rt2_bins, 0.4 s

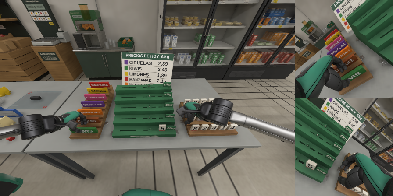R 439 -144 129, 5 4 -100, 100 8 5, 22, tips 15 28 124, 24 65 125, 7 66 125, -10 40 65, -22 39 58. L 371 384 84, 7 0 -100, -99 -14 -7, 27, tips 15 -26 125, 24 -68 125, 6 -68 125, -10 -40 66, -22 -40 60. Base. Head 6 38. Camera 116 9 544, 74 8 -67, 11 -99 -1

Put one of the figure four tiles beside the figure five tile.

0 135 60 120 126 127 130 196 128 128 128 128 128 128 128 128 128 128 128 128 128 128 129 128 128 128 128 128 128 181 128 128 128 128 128 128 128 128 128 128 128 128 128 128 128 128 128 128 128 128
